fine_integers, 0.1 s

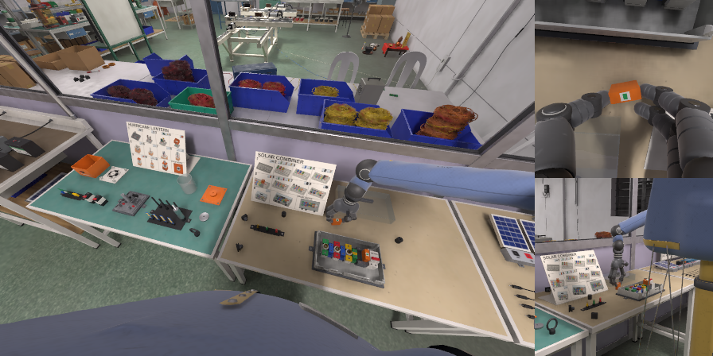R 646 -238 47, 0 0 -100, -2 100 0, 37, tips 0 -30 176, 15 31 178, -15 27 177. Base. Camera 132 12 906, 62 16 -77, 24 -97 -1
64552,-23754,4673,-264,31407,-75,3695,0,-3033,17595,1517,3118,17786,-1517,2706,17670,0,0,0

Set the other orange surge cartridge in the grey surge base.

64562,-23743,4677,-265,31406,-75,1885,0,-2033,17295,1517,2018,17586,-1517,2106,17570,-1,1,0
